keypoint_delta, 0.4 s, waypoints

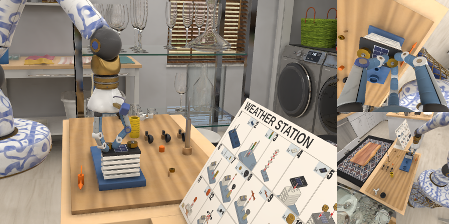R -145 337 895, 0 100 1, -99 0 -10, 20, tips 0 -19 145, 17 3 145, -12 13 146. Base. Camera 1336, 1 27 96, 100 -3 0

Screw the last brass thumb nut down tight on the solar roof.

R499499501486500492517500509t500511495i479507492m509476489 B500500500
